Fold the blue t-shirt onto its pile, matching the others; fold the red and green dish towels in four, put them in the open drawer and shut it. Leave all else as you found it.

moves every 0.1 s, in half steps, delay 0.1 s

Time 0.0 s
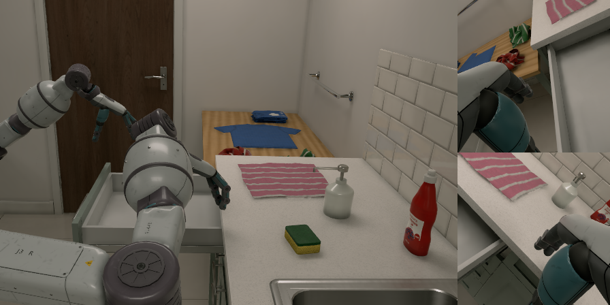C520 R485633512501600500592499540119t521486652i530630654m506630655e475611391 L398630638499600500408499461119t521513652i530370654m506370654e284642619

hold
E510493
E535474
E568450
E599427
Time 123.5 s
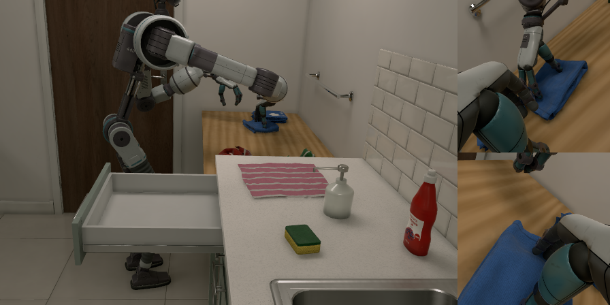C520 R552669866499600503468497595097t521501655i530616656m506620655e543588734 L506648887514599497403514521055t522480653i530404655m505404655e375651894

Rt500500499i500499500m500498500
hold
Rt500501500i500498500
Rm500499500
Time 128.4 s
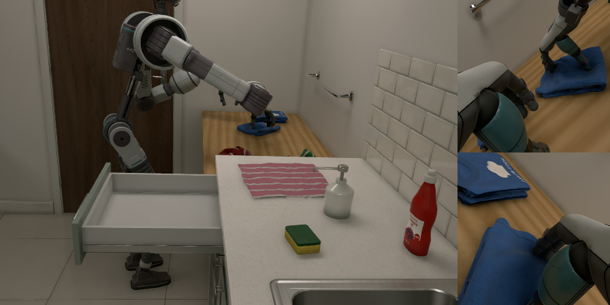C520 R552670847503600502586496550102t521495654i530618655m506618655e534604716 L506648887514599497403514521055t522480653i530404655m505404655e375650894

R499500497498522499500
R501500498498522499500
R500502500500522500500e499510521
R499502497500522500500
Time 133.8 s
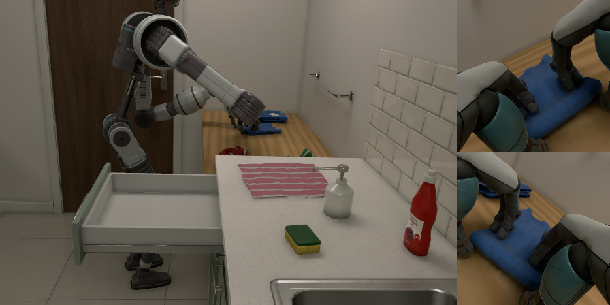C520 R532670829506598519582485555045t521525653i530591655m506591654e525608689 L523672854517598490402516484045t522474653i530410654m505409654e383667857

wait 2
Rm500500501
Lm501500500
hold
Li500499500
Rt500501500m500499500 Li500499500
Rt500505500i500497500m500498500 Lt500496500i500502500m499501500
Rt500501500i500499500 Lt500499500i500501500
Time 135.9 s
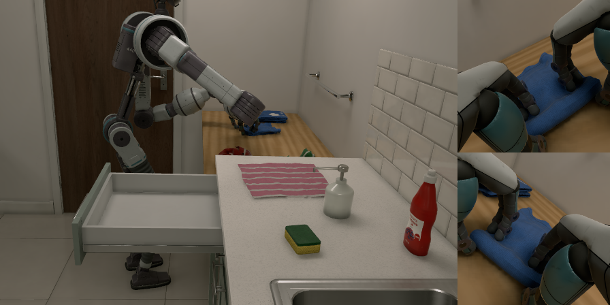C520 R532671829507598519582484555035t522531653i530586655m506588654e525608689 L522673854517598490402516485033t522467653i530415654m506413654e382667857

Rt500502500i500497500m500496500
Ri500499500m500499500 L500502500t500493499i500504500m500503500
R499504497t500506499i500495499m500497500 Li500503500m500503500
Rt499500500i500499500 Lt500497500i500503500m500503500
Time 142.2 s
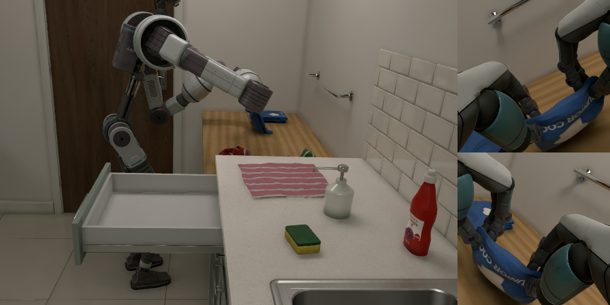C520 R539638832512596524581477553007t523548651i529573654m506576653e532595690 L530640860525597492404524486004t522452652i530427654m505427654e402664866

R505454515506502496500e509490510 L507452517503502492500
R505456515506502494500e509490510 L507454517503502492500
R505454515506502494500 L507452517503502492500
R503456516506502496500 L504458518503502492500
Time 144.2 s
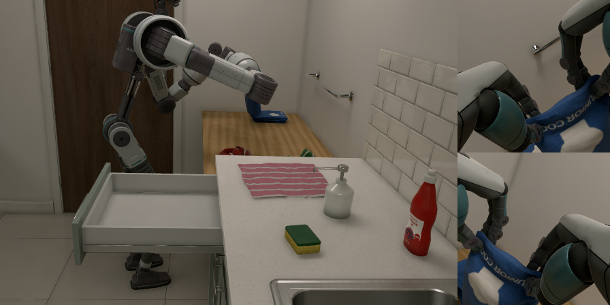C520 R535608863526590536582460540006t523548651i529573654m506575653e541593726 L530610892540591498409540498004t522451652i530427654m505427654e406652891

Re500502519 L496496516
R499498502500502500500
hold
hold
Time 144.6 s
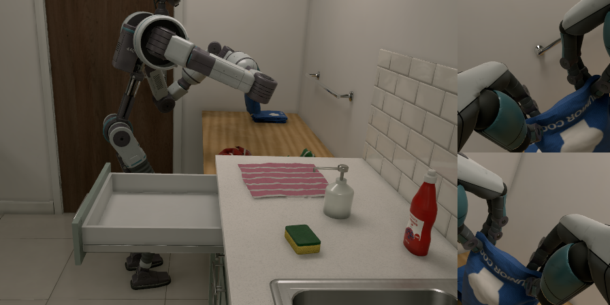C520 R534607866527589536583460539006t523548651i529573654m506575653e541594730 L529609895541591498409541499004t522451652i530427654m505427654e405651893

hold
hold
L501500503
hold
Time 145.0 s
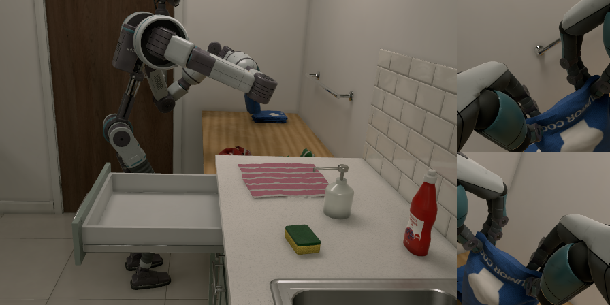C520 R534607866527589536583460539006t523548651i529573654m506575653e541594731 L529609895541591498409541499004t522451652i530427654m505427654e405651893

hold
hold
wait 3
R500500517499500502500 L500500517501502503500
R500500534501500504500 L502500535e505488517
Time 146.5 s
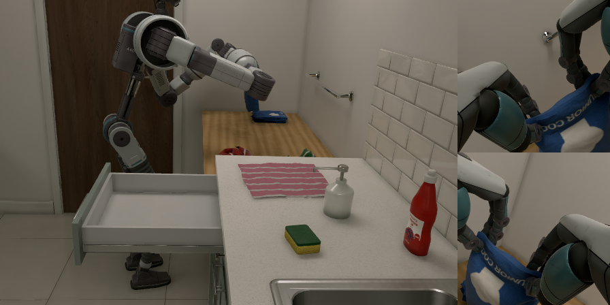C520 R534608884520591535586466538006t523548651i529573654m506575653e540594747 L530609913534594499406534502004t523451652i530427654m505427653e407644902

R503500539495502515500e496488541 L505502540501500515500t500490497
R504502537495502515500e496488541 L505502538501500515500
R504500537495502513500e496490541 L505502538501502515500
R502504535495500513500 L506504536499502515500m501503499
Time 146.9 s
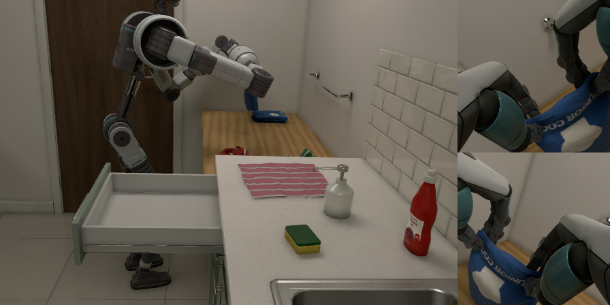C520 R534608892510595531590478538006t523548651i529573654m506575653e539592757 L531610921523597500403523503004t523451652i530427654m505427653e410638909

R503502522497500508500 L505500523499500508500
R502498507 L501498509
L498500499502500501500i500509497
R499496496500500500500 L499498497
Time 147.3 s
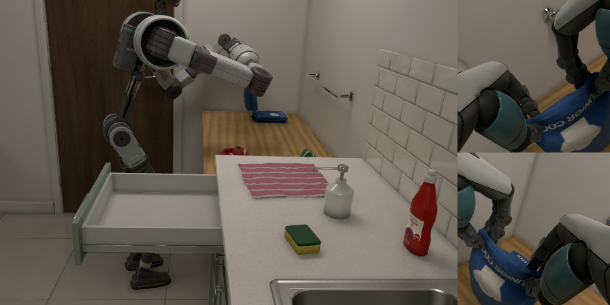C520 R534609896506596529591483538006t523548651i529573654m506575653e538592762 L531611925517598499402518503004t523451652i530427654m506427654e413634913

hold
hold
hold
R500500500
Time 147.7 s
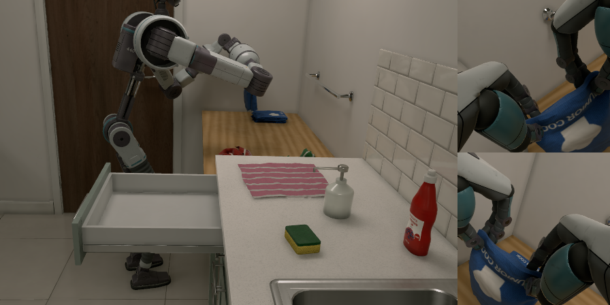C520 R534608896506596529591483538006t523548651i529573654m506575653e538591762 L531610925517598499402517504004t523451652i530427654m506427654e413634913

hold
hold
hold
hold
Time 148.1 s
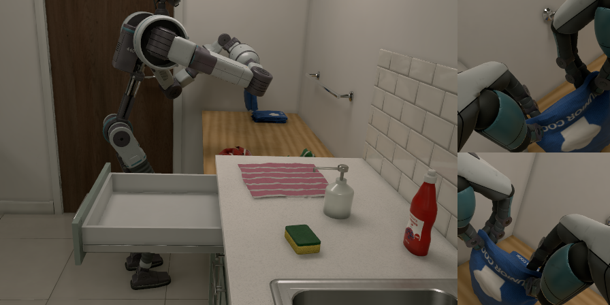C520 R534608896506596529591483538006t523548651i529573654m506575653e538591762 L531610925517598499402517504004t523451652i530427654m506427654e413634913

hold
hold
hold
hold
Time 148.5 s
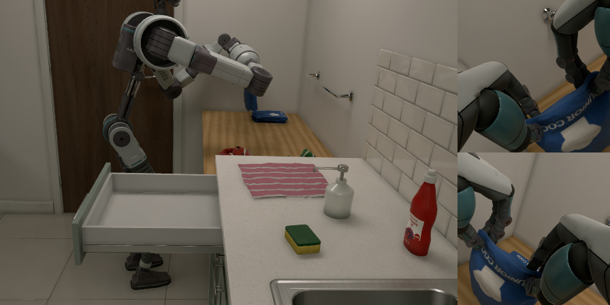C520 R534608896506596529591483538006t523548651i529573654m506575653e538591762 L531610925517598499402517504004t523451652i530427654m506427654e413634913

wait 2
R504510501499500502500 L503510503499500502500
R507522505499500504500 L505520504501500504500
R507528505499500504500 L507528505501500504500
R507524505499500504500 L509526505501500504500
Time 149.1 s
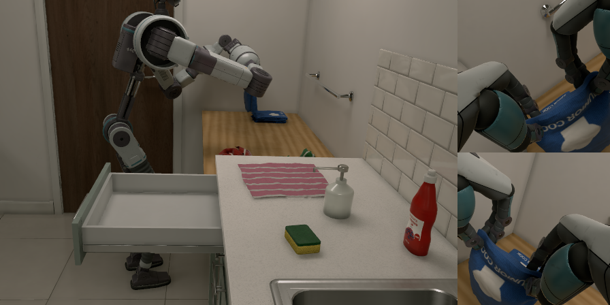C520 R535611896504596528591485538006t523548651i529573654m506575653e537593762 L532613925515599499401515504004t523451652i530427654m506427654e413634913

R518518504498500506500 L517518506501500504500
R528510504498500506500 L528508506501500504500
R533508503498500506500 L535508504500500506500
R535510504498500506500e503492497 L535510504500500506500
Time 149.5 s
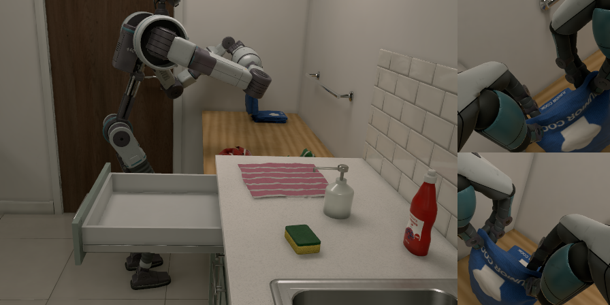C520 R539615897501596526591489539006t523548651i529573654m506575653e537594762 L536617926512599499401512504004t523451652i530427654m506427654e415633913

R533508503498500506500e505490498 L533508503502500505500e536490496
R533506503499500504500 L532506505502500505500
R533508501499500504500 L533508503500500506500
R533510501498500506500 L533508503500500506500
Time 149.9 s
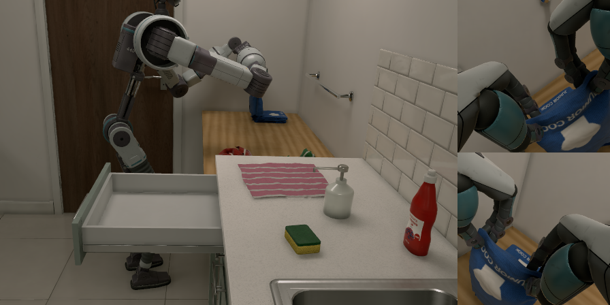C520 R546617898497597525592493539006t523548651i529573654m506575653e537593762 L543619927507600500400507504004t523452652i530428654m506427654e423630912

R535512504498500506500 L533512503501500504500
R533516503498500506500 L535516504501500504500
R533516503498500506500 L534516506502500507500
R533516503497500508500 L532516505502500507500
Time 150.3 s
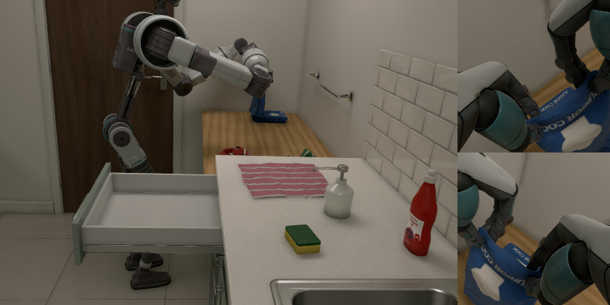C520 R553620899493597523592497539006t523548651i529573654m506575653e537593762 L550622928503600499400503504004t523452652i530428654m506427654e430628912

R533518503497500508500e501494504 L532516505502500507500
R533518503498500506500e501494504 L533518503500500506500
R535516504498500506500e500496506 L535516504500500506500
R533518503498500506500e499498508 L533518503502500507500
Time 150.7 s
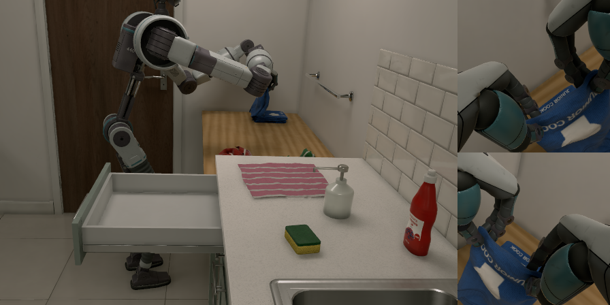C520 R560623900488597521592503539006t523548651i529573654m506575653e537592764 L557625929497600499400497504004t523452652i530428654m506428654e437624911

R531520503498500506500 L528518504502500505500
R527518501498500506500 L526518505501500504500
R525520501498502506500 L525520502501500504500
R525518502499502504500 L525518502501500504500
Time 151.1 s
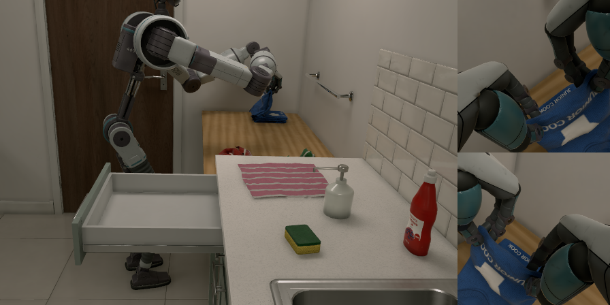C520 R566627901483597519592508539006t523548651i529573654m506575653e537592765 L563629930492600500400492504004t523452652i530428654m506428654e443621910

R525520502499500504500 L525520502501500504500
R523520502499500504500 L524520504501500504500
R525520501498500506500 L525520502502500505500m500503499
R525520501498500506500 L525520502502500505500
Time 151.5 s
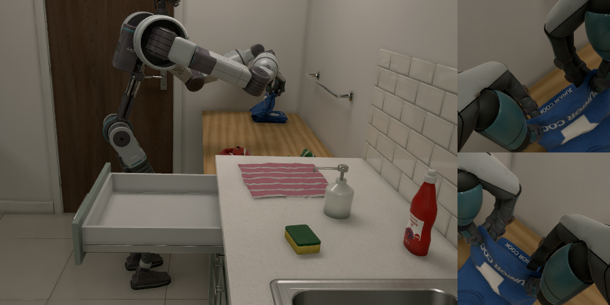C520 R570632901480596518592512539006t523548651i529573654m506575653e536592768 L568634930488599500401488504004t523452652i530428654m506428654e448619908

R525520501498500506500 L525518502501500504500
R523520502499500504500 L522518504501500504500
R515512501 L514512503
R504504499
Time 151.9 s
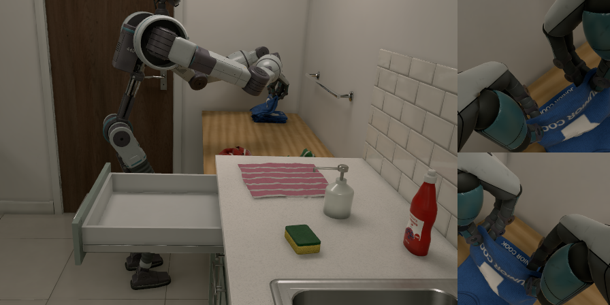C520 R575636902477596517591516539006t523548651i529573654m506575653e535593770 L572638931484599500401484504004t523452652i530428654m506428654e453616907

hold
hold
hold
hold
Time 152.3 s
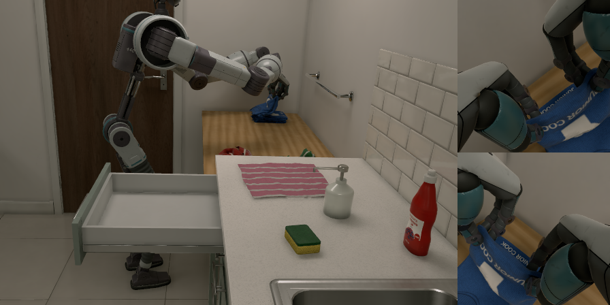C520 R575636902477596517591515539006t523548651i529573654m506575653e535593771 L572638931485599501401485504004t523452652i530428654m506428654e454616906

R508512501497500503500 L508510501501500503500
R516522502496500505500 L516520502500500506500
R521526501498500506500 L522526504500500506500
R523526500498500506500t500507498e498496512 L522526504500500506500t500489496
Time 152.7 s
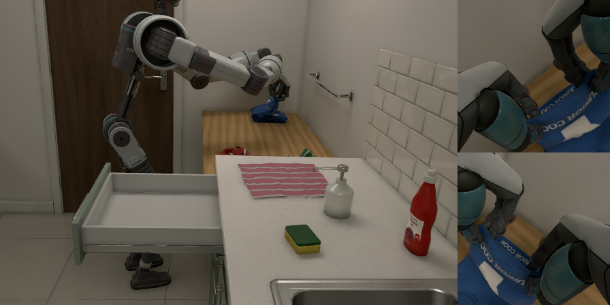C520 R577639902475596515591518538006t523548651i529573654m506575653e534593772 L575641931482598500402482504004t523452652i530428654m506428654e456615906

R521524501498500506500e496494516 L520524503501500504500
R521524501499500504500e494496517 L518524502502500505500
R519524500499500504500i500493498 L520524503502500505500
R519526500498500506500 L520524503501500504500
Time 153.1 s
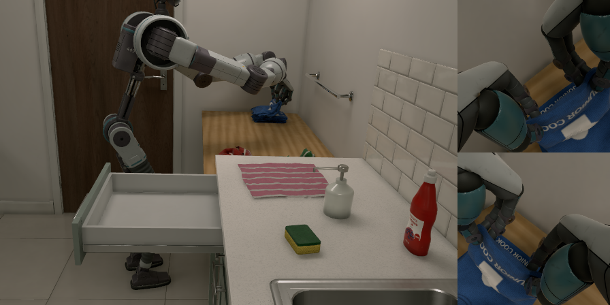C520 R582644903471595514590522538006t523548651i529573654m506575653e533592776 L579646931478597501403478504004t523452652i530428654m506428654e461611903

R517526500 L516526502501500504500
R515526501497500503500 L514524503501500504500
R513524500497500503500 L512522502501500504500
R513522500499502504500 L512522502501500504500
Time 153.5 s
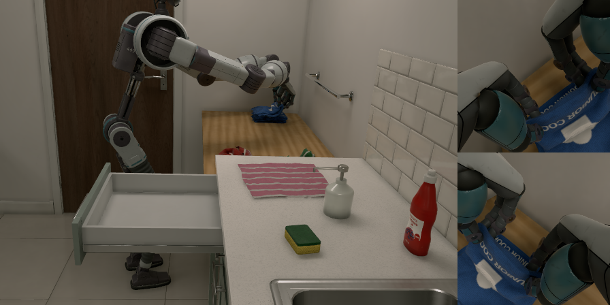C520 R585649903467594512589526538006t523548651i530573654m506575653e531592780 L582651932474597500404474504004t523452652i530428654m506428654e466608901

R513524500499500504500 L515524501502500505500
R515522499499500504500 L515522501
R511514500t500504499i500496499m500499500 L510514502t500494498i499505499m500501500
R506504500t499496501i500501500m500501501 L506502502500500500500t499501500i500501500m500499501
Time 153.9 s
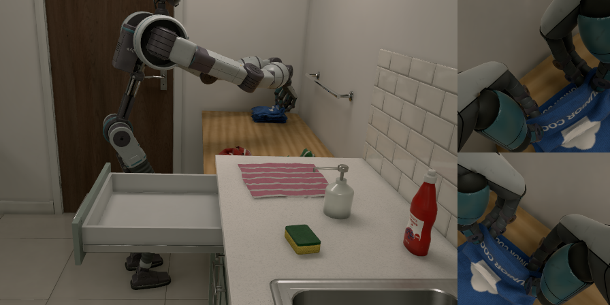C520 R588654903464593512588529537006t523548651i530573654m506575653e529592785 L585656932471596501404471504004t523452652i530428654m506428654e470604899

R504498501t499490502i500506501m500504501 Lt499509501i500495501m500495501
R504498499t499492502i500504501m500502501 L503496499t499506501i500499500m500499500
R504500501t499489501i500507500m500505500 L504500499t499508501i500496500m500496500
R506498502t500497500i500502500m500501500 L507500498t500502500i500499500m500499500
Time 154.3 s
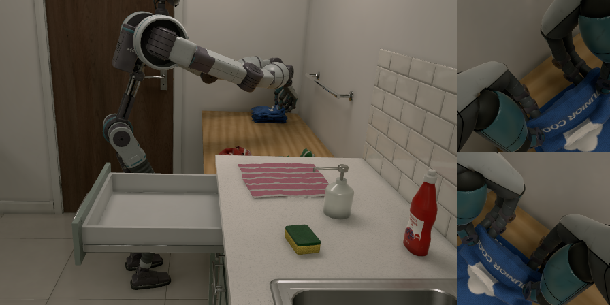C520 R588654903465593511588529537018t522539653i530578655m506578654e528591786 L585656932471596501404471504013t522459653i530425655m506425654e471603898

R505498504t500496500i500504500m500504500 L504500499t500504500i500496500m500496500
R503498503t500499500i500501500m500501500e504486506 L504500499t500500499i500499500m500499500
R503498503t500496500i500504500m500505500e505484504 L504498499t500504500i500496500m500496500
Rt500499500i500501500m500501500 L504498499t500501500i500499500m500499500
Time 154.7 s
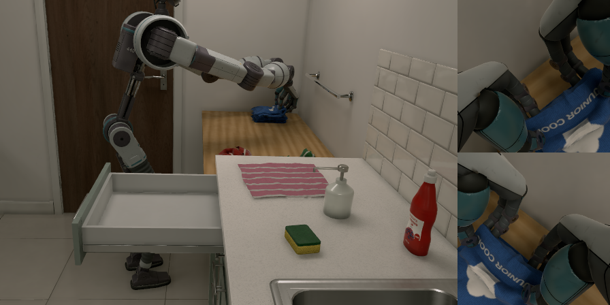C520 R589654904465593511588529537026t521535653i530581655m506581654e528590787 L587656932471596501404471504019t521462653i530422655m506422654e473602898

R504502499t500496500i500504500m500504500 L504500499t500504500i500496500m500496500
R504500501t500498500i500501500m500501500 Lt500501500i500499500m500499500
R505496504t500495500i500504500m500505500e504484506 L506496502t500505500i500496500m500496500
R503498503t500499500i500501500m500501500e505480504 L504498501t500502500i500499500m500499500
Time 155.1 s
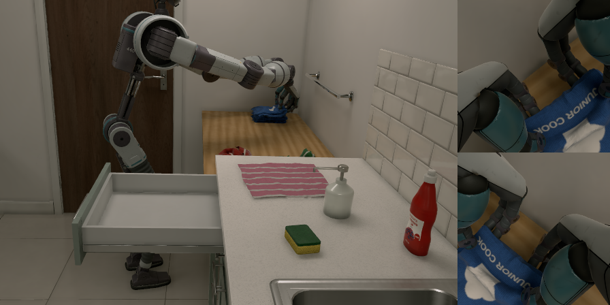C520 R590654904464593511588529537032t521532653i530585655m506584654e529588788 L587656932471596501404471504026t521465653i530419655m506419654e473601897

R506496500t500496500i500504500m500504500e505484504 L504498499t500505500i500496500m500496500
R504500499t500499500i500501500m500501500e502488505 L504500499t500501500i500499500m500499500
R504500501t500495500i500505500m500505500e502488505 L504500499t500504500i500496500m500496500
Rt500494500i500506500m500506500e502488505 L504498499t500506500i500494500m500493500
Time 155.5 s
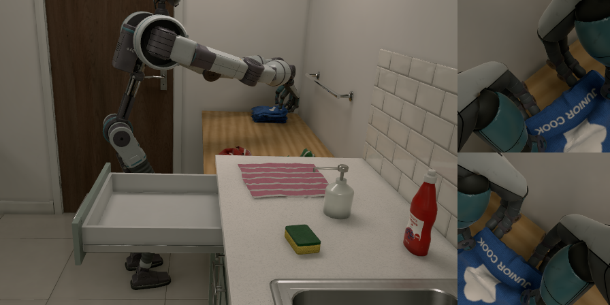C520 R591654905464593511588529537039t521529653i530588655m506588654e529585788 L588655932471596501404471504033t521469653i530416655m506416655e475600897

R504498501i500505500m500505500 Lt500508500i500492500m500492500
hold
hold
hold
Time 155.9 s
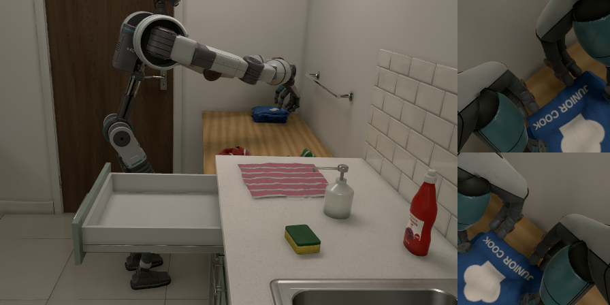C520 R592653905464593511588529537050t521523653i530593655m506593654e529583789 L589655932471596501404471504048t521476653i530408655m506408655e475599896

hold
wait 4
R504476499e510480497 L506476500
R507452498e517470489 L508452501
R497432490499500491500 L499434496499500491500
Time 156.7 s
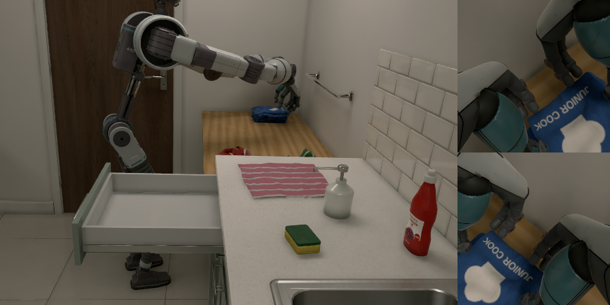C520 R592650905465593511588529537050t521523653i530593655m506593654e530582789 L590652932471596501404471504049t521476653i530407655m506408655e476599897

R475436480500498483500 L483436489500500483500
R466436475500498477500 L474438489499500478500
R465436473499498478500 L476436485499500480500
R466458454499498485500e530482424 L469458468497502484500
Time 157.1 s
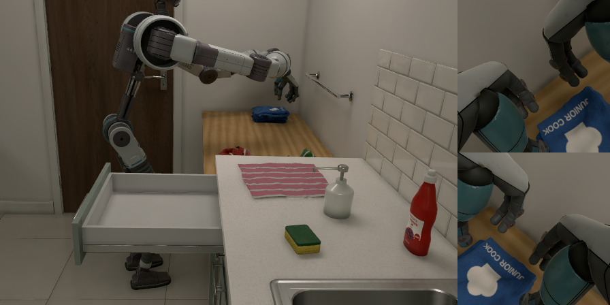C520 R588636901478597511591517538050t521523653i530593655m506593654e537577776 L587638930483599501402483504049t521476653i530407655m506408655e469605901

R467484433497498490500e528492410 L465482449498506489500
R468494418498500493500e526500405 L462494440498506493500
R466494418498500493500e520502409 L463492438498508493500
R467492420498498493500e515498412 L462490440496508492500
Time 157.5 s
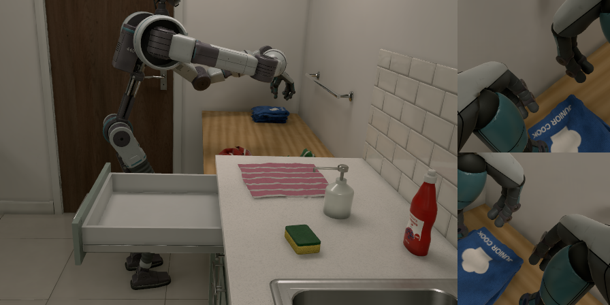C520 R581632886487599510592509538050t521523653i530593655m506593654e543575758 L580634920491600501401491507049t521476653i530407655m506408655e458616902

R465494421498498495500e511498417 L460492441496506492500
R465494421498500495500e508498420 L460494441498506493500
R465494419496500494500e505496421 L460492439498508493500
R465494419496500494500e503496422 L462492440496508492500
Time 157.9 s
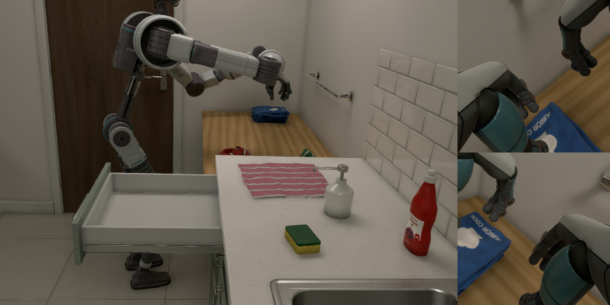C520 R574630869493599510592503538050t521523653i530593655m506593654e546575740 L573631907498600501401498512049t521476653i530407655m506408655e450625901

R466496418496500494500e500496423 L462494440496508492500
R465494419498500493500e497496425 L462492440498506493500
R467494420496498492500e496494424 L462492440498506493500
R467494420496498492500e492494427 L462492440498508493500
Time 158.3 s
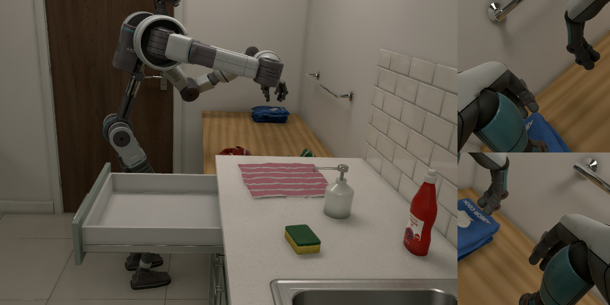C520 R566629852499600509592498538050t521523653i530593655m506593654e546574723 L565629894505600499402505517049t521476653i530407655m506408655e442633898

R467494420496500494500e488494426 L462492442498506493500
R474498418497496497500e485492422 L464498453
R481502417496492499500e482490415 L464504464498496499500
R488502415496492501500e479488412 L464508470499494502500
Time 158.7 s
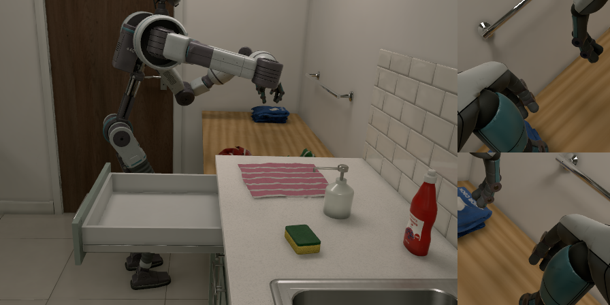C520 R560628835504600507591494541050t521523653i530593655m506593654e544573706 L557628883509600499402509520049t521476653i530407655m506408655e436639896

R488500415497492501500e474486412 L466504471499494502500
R486500414497490501500 L464506470499494502500
R486500414496490501500 L464506470499494502500
R486498416496490499500 L464504470500494500500
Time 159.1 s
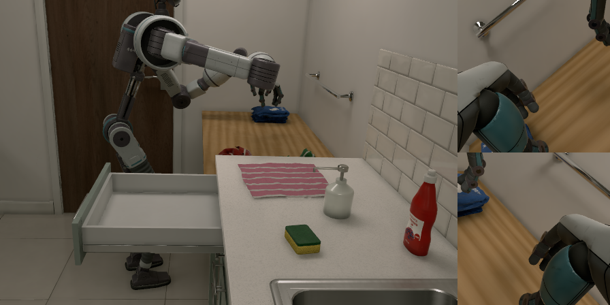C520 R557628816504600505588494547050t521523653i530593655m506593654e538570687 L549629876509600499402509515049t521476653i530407655m506408655e430643893

R486500416498490499500e457480414 L464506470500494500500
R486502414497492501500e452478415 L464506470499494502500
R488498421497492501500e452480421 L468504471499494502500
R492500450e468488452 L479504482
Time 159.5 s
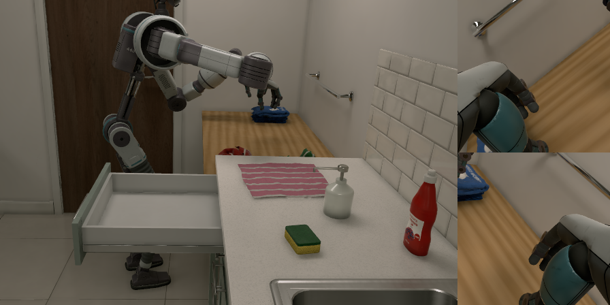C520 R554628798504600503585494553050t521523653i530593655m506593654e529567668 L542630870509600499401509510049t521476653i530407655m506408655e425647891

hold
R502500501 L501500503
hold
R502502501498500499500
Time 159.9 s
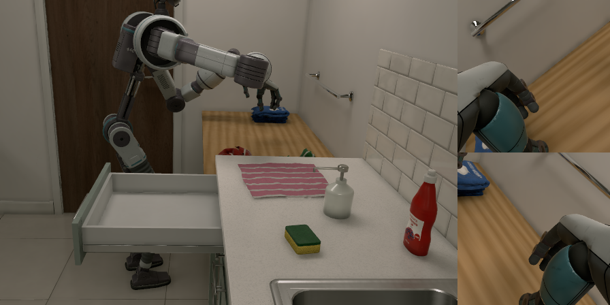C520 R554628794504600503584495554050t521523653i530593655m506593654e525565662 L540631869509600499401509509049t521476653i530407655m506408655e423648890

hold
R498500499 L499498497
L501498498
hold
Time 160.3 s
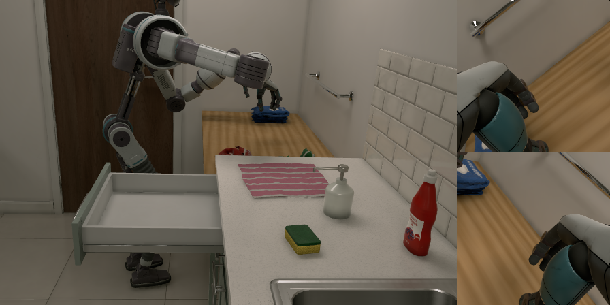C520 R554628794505600503584495554050t521523653i530593655m506593654e525565662 L540630868509600499401509509049t521476653i530407655m506408655e423648890

hold
hold
hold
B498499497
B493497485
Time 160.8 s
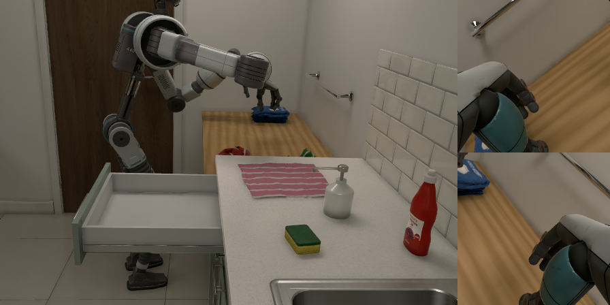C520 R554628794505600502584495554050t521523653i530593655m506593654e525565662 L540630868509600499401509509049t521476653i530407655m506408655e423648890

L499500497 B485495468
B477492452
B471490440
B469489434
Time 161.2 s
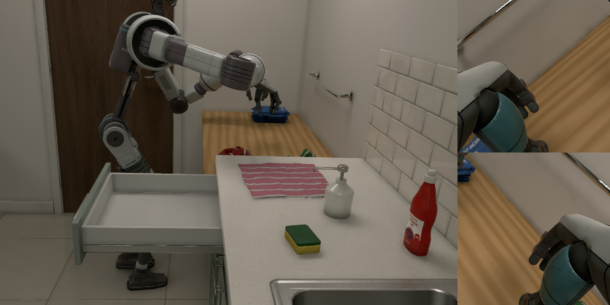C520 R549629773504600501589495545050t521523653i530593655m506593654e511565648 L543631848508600498402508520049t521476653i530407655m506408655e428648883

B469490433
B471491439
B476492450
B483494465
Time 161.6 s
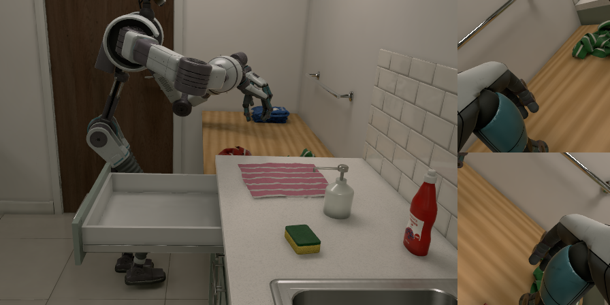C520 R535628735505600501596495527050t521523653i530593655m506593654e473565620 L543630810508600497408508538049t521476653i530407655m506408655e437648867

B492497482
hold
hold
hold
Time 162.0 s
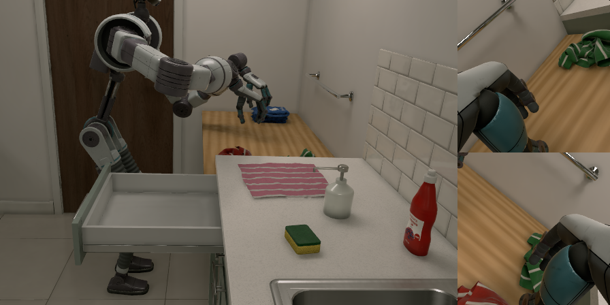C520 R530628726505600501597494523050t521523653i530593655m506593654e458565612 L542630801508600497410509542049t521476653i530407655m506408655e440648860

hold
hold
hold
hold
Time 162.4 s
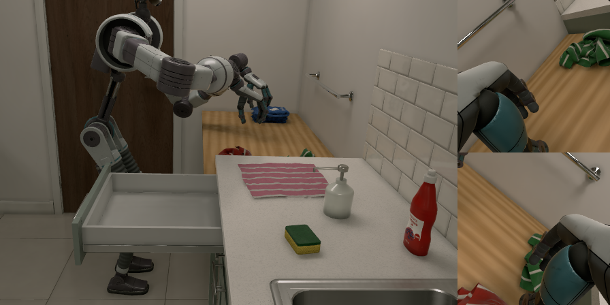C520 R530628727505600501597495523050t521523653i530593655m506593654e459565612 L542630801508600496410509542049t521476653i530407655m506408655e440648861

hold
hold
hold
E502500
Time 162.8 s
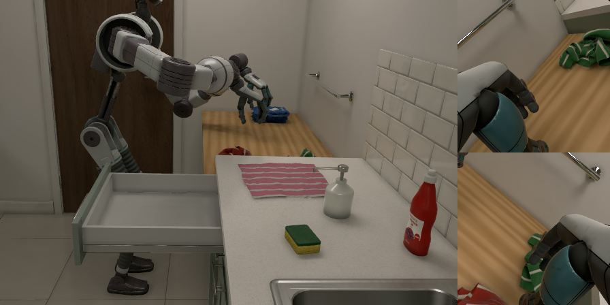C520 R530628727505600501597495523050t521523653i530593655m506593654e459565612 L542630801508600496410509542049t521476653i530407655m506408655e440648861

E508500
E513500
E512500
hold
